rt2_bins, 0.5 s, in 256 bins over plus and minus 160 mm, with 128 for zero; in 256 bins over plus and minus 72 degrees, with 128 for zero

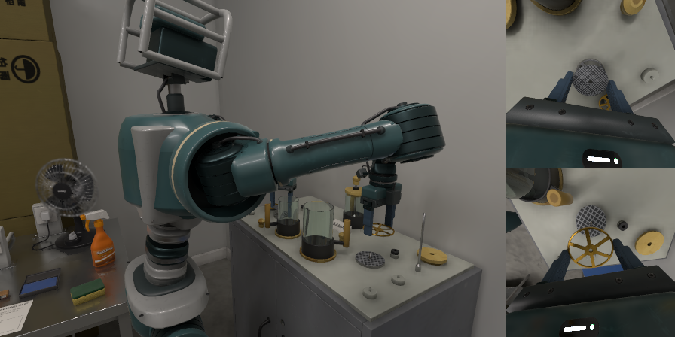R 512 -188 131, -1 0 -100, 100 6 -1, 80. L 482 248 61, -1 0 -100, -55 84 1, 62. Base. Camera -146 -695 487, 46 86 -23, 88 -48 -2

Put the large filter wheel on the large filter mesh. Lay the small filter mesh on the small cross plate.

0 130 145 73 128 128 128 93 128 128 126 128 128 128 124 128 128 128
